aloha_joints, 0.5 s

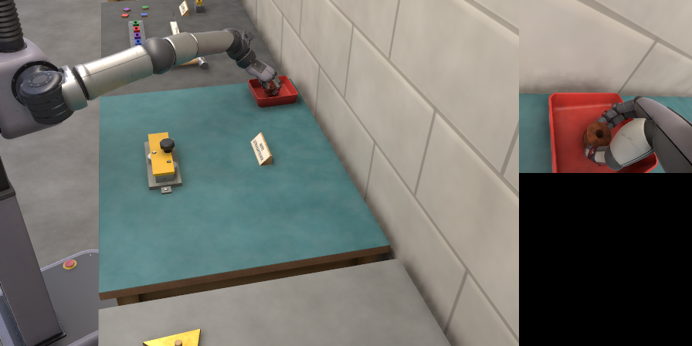R joints 100 4 45 35 91 62 -66, 731 -136 29, 34 13 -93, 35 -94 0, 29, tips 12 18 104, 20 59 105, 5 59 105, -9 36 46. Torso joints 692. Base. Camera -184 -1323 830, 47 64 -60, 81 -59 1
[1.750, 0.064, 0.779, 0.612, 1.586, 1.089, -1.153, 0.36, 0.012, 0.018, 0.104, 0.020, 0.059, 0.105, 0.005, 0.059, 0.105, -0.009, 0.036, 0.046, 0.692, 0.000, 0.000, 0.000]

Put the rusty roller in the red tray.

[1.726, 0.058, 0.775, 0.595, 1.580, 1.076, -1.148, 0.17, 0.014, 0.037, 0.099, 0.019, 0.050, 0.103, 0.005, 0.050, 0.102, -0.009, 0.036, 0.046, 0.692, 0.000, 0.000, 0.000]
